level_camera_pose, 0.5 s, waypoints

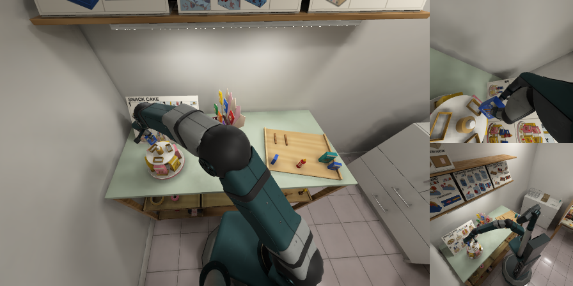R -324 543 445, 8 99 12, -86 1 51, 5, tips 17 32 124, 15 61 126, 6 44 67. Base. Head 19 54. Camera 774, 0 80 59, 100 0 0
R419636361508599512414501551005t500500500i500500500m500500500 B500500500 E500500

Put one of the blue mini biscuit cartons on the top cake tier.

R415640359507599513413500549000t499505499i501494498
